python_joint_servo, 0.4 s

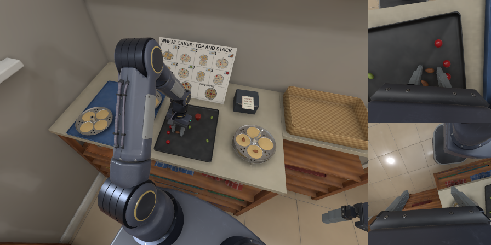R joints 8 -20 -3 126 -22 71 -4, 243 -315 266, 0 0 -100, 0 100 0, 110. L joints 2 47 -13 99 -18 43 3, 438 274 18, -17 0 -99, 3 100 0, 37. Torso joints 515. Base. Head 27 54. Camera 37 33 739, 52 27 -81, 45 -89 0
right.servo_j([0.136, -0.344, -0.046, 2.200, -0.380, 1.243, -0.063])
right.gripper.move(0.110)
left.servo_j([0.033, 0.816, -0.230, 1.725, -0.315, 0.743, 0.052])
left.gripper.move(0.037)
torso.move(0.515)
base.move(0.000, 0.000, 0.000)
head.move(0.471, 0.942)

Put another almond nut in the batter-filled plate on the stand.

left.servo_j([0.032, 0.816, -0.230, 1.726, -0.315, 0.744, 0.052])
left.gripper.move(0.020)
